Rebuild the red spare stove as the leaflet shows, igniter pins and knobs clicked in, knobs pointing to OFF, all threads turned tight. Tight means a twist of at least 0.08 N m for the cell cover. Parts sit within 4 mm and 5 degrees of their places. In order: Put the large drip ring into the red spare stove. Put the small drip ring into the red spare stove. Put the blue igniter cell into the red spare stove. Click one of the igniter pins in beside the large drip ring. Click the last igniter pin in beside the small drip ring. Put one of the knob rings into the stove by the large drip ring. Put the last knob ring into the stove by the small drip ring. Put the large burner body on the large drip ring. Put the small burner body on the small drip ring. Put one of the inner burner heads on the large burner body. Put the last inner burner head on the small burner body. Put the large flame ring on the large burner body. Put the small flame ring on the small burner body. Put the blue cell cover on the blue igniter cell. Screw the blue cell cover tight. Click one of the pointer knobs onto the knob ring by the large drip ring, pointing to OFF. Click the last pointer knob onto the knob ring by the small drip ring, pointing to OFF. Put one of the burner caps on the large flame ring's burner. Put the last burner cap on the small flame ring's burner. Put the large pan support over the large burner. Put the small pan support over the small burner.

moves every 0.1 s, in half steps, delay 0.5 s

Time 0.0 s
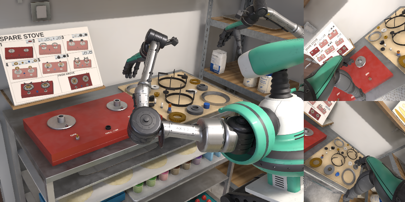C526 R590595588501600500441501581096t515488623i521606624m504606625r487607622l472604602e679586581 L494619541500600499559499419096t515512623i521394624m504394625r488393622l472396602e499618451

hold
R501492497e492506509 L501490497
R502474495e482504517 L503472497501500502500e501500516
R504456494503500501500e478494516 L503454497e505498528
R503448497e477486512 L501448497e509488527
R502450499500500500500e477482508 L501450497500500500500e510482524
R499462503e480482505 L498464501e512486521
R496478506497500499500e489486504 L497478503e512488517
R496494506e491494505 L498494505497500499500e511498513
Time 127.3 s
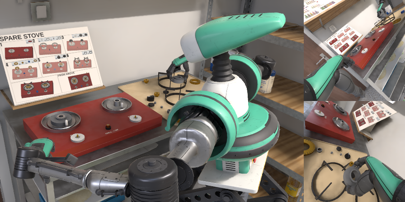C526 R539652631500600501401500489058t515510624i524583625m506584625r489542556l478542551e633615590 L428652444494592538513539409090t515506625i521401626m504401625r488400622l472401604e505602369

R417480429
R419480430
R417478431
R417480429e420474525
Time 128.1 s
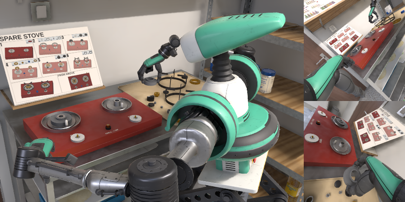C526 R503644600500600501401500490058t515510624i524583625m506584625r489542556l478542551e612607603 L428652444494592538513539409090t515506625i521401626m504401625r488400622l472401604e505602369

R422510433
R440528447
R458544464
R480544484
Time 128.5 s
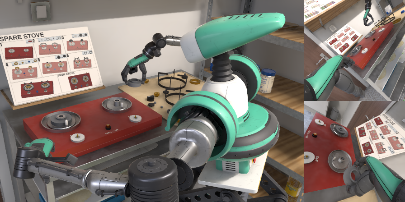C526 R484641585500600501401500490058t515510624i524583625m506584625r489542556l478542551e593601606 L428652444494592538513539409090t515506625i521401626m504401625r488400622l472401604e505602369

R496536495e496504499
R503520501
R503504501
hold
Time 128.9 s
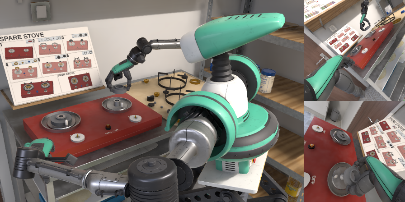C526 R469645572501600501401501490058t515510624i524583625m506584625r489542556l478542551e574598605 L428652444494592538513539409090t515506625i521401626m504401625r488400622l472401604e505602369

hold
R503502501
R503506501
R503508501
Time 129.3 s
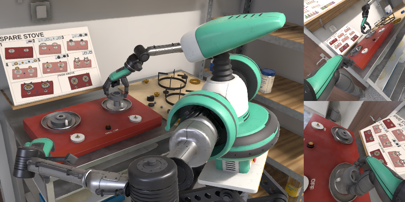C526 R468652571500600501401500490058t515510624i524583625m506584625r489542556l478542551e570599605 L428652444494592538513539409090t515506625i521401626m504401625r488400622l472401604e505602369

R500506500
R500506500
R500506500
R502508499
R502508499
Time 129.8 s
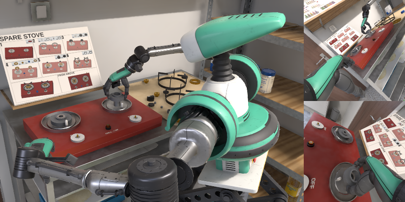C526 R468653571500600501401500490058t515510624i524583625m506584625r489542556l478542551e571600605 L428652444494592538513539409090t515506625i521401626m504401625r488400622l472401604e505602369

hold
R500500500
hold
hold
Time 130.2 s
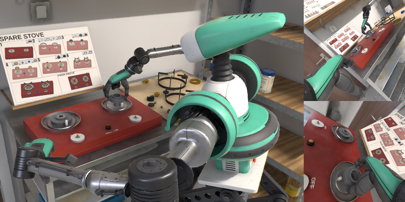C526 R468655571500600501401500490058t515510624i524583625m506584625r489542556l478542551e571600605 L428652444494592538513539409090t515506625i521401626m504401625r488400622l472401604e505602369

R500506500
R500514500
R502518499
R502516499502500499500
